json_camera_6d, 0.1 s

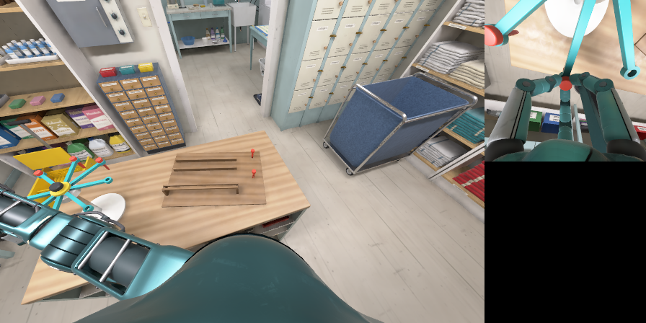R -624 212 502, 2 62 79, 100 -5 2, 15, tips 0 -15 151, 14 8 152, -13 7 152. Base. Head 3 52. Camera 1561, 0 -62 -79
{"arm": {"position": [-0.624, 0.212, 0.502], "rotation": [-0.051, -0.786, 0.616, 0.999, -0.050, 0.018], "gripper": 0.015, "thumb": [0.000, -0.015, 0.151], "index": [0.014, 0.008, 0.152], "middle": [-0.013, 0.007, 0.152]}, "base": [0.000, 0.000, 0.000], "head": [0.059, 0.905]}

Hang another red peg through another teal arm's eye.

{"arm": {"position": [-0.625, 0.212, 0.502], "rotation": [-0.051, -0.786, 0.616, 0.999, -0.050, 0.019], "gripper": 0.000, "thumb": [0.000, -0.003, 0.145], "index": [-0.004, -0.001, 0.140], "middle": [0.005, -0.001, 0.141]}, "base": [0.000, 0.000, 0.000], "head": [0.058, 0.905]}
